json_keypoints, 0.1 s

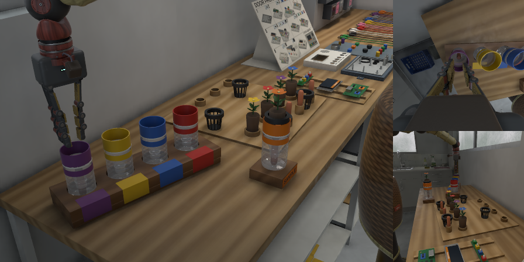R 510 678 189, 0 0 -100, 3 -100 0, 24. Base. Camera -304 927 614, 72 -51 -47, -59 -81 -3
{"arm": {"points": [510.8, 677.2, 309.1, 509.6, 699.5, 189.2, 511.1, 655.8, 189.1]}, "base": [0.0, 0.0, 0.000]}

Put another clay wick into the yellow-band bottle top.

{"arm": {"points": [511.1, 676.5, 313.4, 509.8, 698.8, 193.5, 511.3, 655.1, 193.3]}, "base": [-0.1, 0.0, 0.000]}
